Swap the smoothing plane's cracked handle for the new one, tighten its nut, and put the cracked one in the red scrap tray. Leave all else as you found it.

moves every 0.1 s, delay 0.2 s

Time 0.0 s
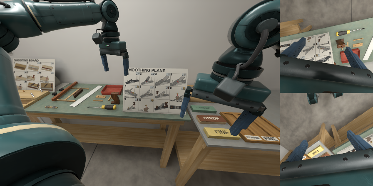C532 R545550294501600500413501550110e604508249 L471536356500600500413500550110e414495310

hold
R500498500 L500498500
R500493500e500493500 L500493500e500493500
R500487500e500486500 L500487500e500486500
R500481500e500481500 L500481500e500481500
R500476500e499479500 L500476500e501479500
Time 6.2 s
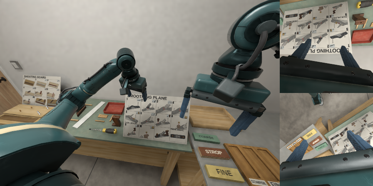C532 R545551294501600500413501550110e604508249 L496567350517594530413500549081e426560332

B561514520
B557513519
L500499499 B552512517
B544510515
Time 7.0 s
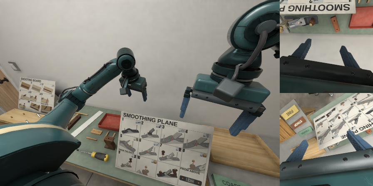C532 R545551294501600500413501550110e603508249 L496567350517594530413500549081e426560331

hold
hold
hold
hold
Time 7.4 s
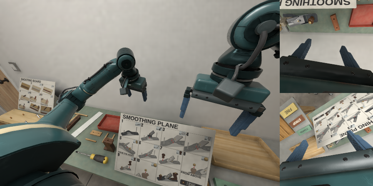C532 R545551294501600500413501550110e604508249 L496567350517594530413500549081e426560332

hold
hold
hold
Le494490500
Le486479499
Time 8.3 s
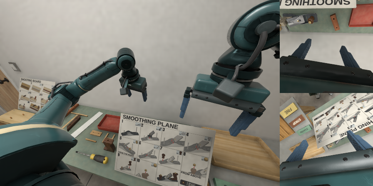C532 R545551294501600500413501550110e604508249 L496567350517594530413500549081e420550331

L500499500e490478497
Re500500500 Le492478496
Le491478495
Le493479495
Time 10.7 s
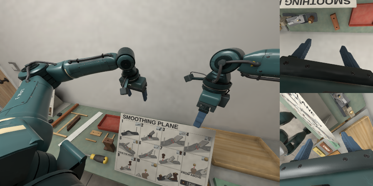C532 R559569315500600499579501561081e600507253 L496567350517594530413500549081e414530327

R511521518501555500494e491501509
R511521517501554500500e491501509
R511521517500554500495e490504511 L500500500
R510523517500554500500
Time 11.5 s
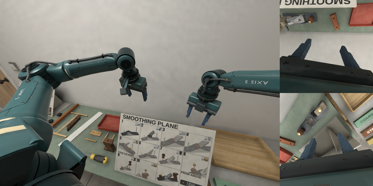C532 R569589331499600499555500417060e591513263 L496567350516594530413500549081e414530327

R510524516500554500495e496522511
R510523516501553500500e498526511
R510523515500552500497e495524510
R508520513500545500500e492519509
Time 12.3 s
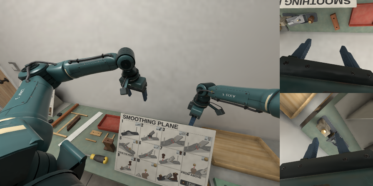C532 R576606342500600500429499430046e585529272 L496567350517594530413500549081e414530327

hold
hold
hold
R502509500500500500491
R503518501499500499486
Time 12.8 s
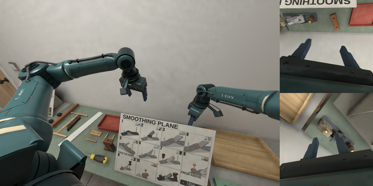C532 R576607343500600500425500434046e585529272 L496567350517594530413500549081e414530327

R503521501
R502518501500499500492
R501516499
R500513499
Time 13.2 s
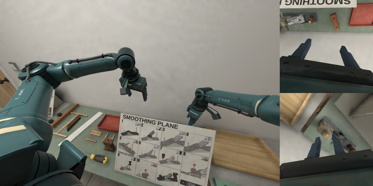C532 R578614343500600499425500434028e584535273 L496567350517594530413500549081e414530327

R500508500
hold
hold
R500500500500500500472
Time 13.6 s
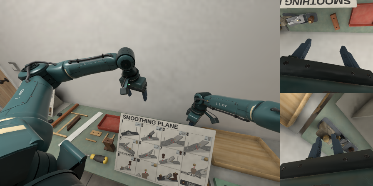C532 R578619343500600500425500434028e584537274 L496567350517594530413500549081e414530327

hold
hold
hold
hold
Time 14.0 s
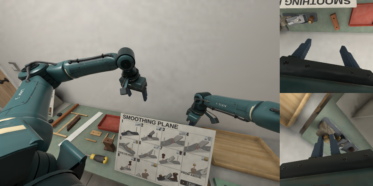C532 R578619343500600500425500434018e584537274 L496567350517594530413500549081e414530327

hold
R500500500500475500500
R500500500500451500500
R499500500500441500500
R499500499500441500500
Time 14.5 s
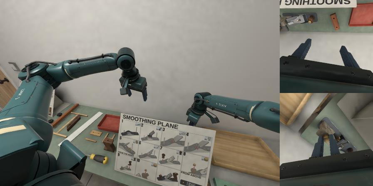C532 R578619343500600500444500417017e585538273 L496567350517594530413500549081e414530327

R499500499500440500500
R499500499500440500500
R499500499500440500500
R499500499500441500500
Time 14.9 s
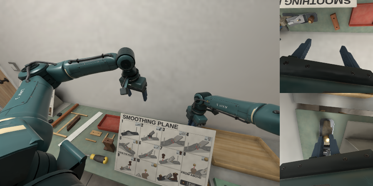C532 R578619343501600500529500404017e586540273 L496567350517594530413500549081e414530327

R499500499499440500500
R499500498499441500500
R500500498500441500500
R500500498500441500500
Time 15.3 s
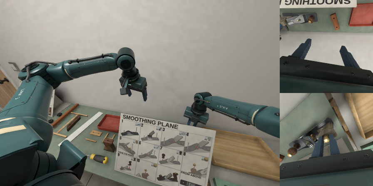C532 R578619343500600500593500464017e587542272 L496567350517594530413500549081e414530327

R500500499499440500500
R500500499499440500500
R501500499500441500500
R501500499500441500500
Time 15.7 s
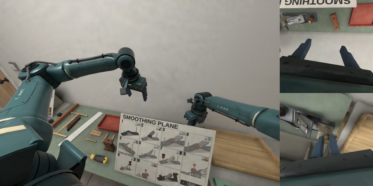C532 R577619343500600500587500550017e588544272 L496567350517594530413500549081e414530327

R501500499500440499500
R501500499500441499500
R501500499500441500500
R501500500500440500500e500500500
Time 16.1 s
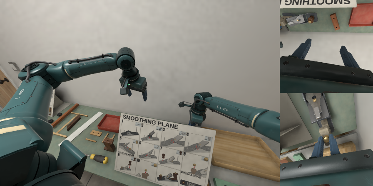C532 R577619343500600500515500599017e588545272 L496567350517594530413500549081e414530327

R501500500500440500500
R501500500500440500500
R501500500500441500500
R501500500500449500510
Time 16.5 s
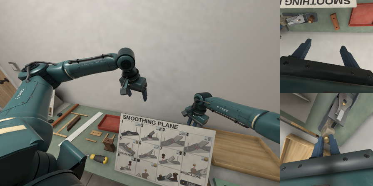C532 R577619343500600500432500573017e589546271 L496567350517594530413500549081e414530327

R501500501500490500508
R500500501500534500500
R499500500500556500500
R499499500500560500500
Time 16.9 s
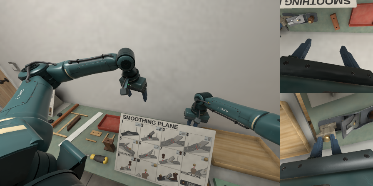C532 R578619343500600500409500542025e588547271 L496567350517594530413500549081e414530327

R500500500500559500500e499495501
R500500500500559500500
R500500500500559500500
R500500500500560500500
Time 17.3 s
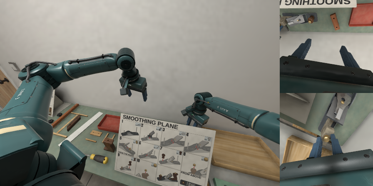C532 R578619343500600500476500597025e588545272 L496567350517594530413500549081e414530327

R500500500500560500500
R500500500500560500500
R500500500500559500500
R500500500500559500500
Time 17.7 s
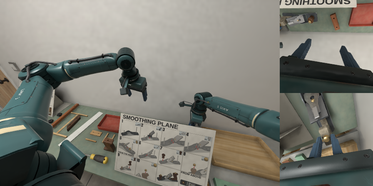C532 R578619343500600500561500579025e588544272 L496567350517594530413500549081e414530327

R500500500500559500500e498493502
R500500500500559500500
R499500500500559500500
R499500500500559500500
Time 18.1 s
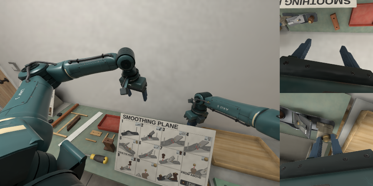C532 R578618343500600500600500502025e587542272 L496567350516594530413500549081e414530327

R500500500500560500500
R501500500500560500500
R500500500500559500500
R500500500500559500500
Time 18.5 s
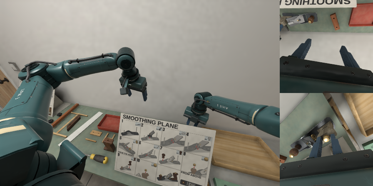C532 R578619343500600500564500423025e587541273 L496567350517594530413500549081e414530327

R500500500500559500500
R500500500500552500475
R500500500500510500500
R500500500500466500500
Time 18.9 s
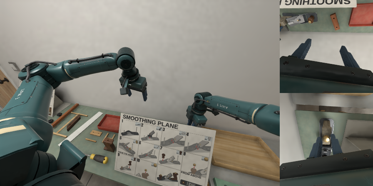C532 R578619343500600500482500402025e586539273 L496567350517594530413500549081e414530327

R500500500500445500500
R500500500500440500500
R500500500500440500500
R500500500500441500500e500502501
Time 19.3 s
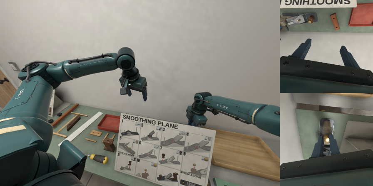C532 R578618343500600500530500404017e587541273 L496567350517594530413500549081e414530327

R500500499500441500500
R500500499500440500500
R500500499500440499500
R500500499500441499500
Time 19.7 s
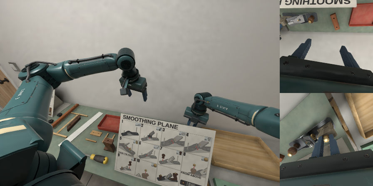C532 R578619343500600500593500463017e587543272 L496567350517594530413500549081e414530327

R500500499499441500500
R500500499499441500500
R500500499500440500500
R500500499500440500500
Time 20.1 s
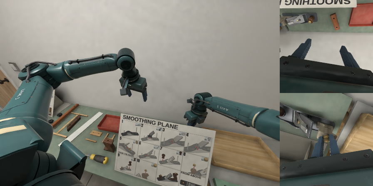C532 R578619343500600500581500559017e588544272 L496567350517594530413500549081e414530327

R501500499500441500500
R501500500500441500500
R501500500500441499500
R501500500500441499500
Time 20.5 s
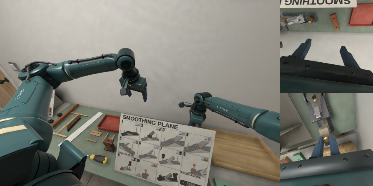C532 R578619343500600500515500599017e589546271 L496567350517594530413500549081e414530327

R501500500500441500500
R501500500500441500500
R501500500500441500500e500498500
R500500500500445500500
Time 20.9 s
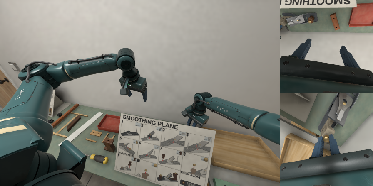C532 R578619343500600500432500573017e589547271 L496567350517594530413500549081e414530327

R500500500500466500500
R500500500500488500500
hold
hold
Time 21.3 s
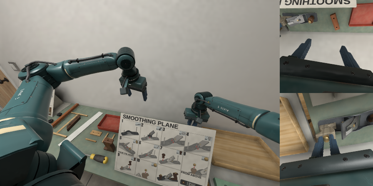C532 R578618343500600500402500518017e589546271 L496567350517594530413500549081e414530327

R500500500500525500510
R500500500500550500508
R500500500500559500500
R500500500500559500500
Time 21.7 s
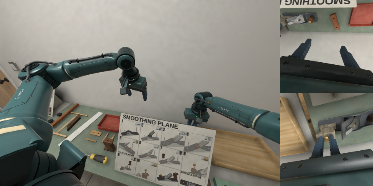C532 R578618343500600500409500542021e589546271 L496567350517594530413500549081e414530327

R500500500500559500500
R500500500500559500500
R500500500500560500500
R500500501500560500500
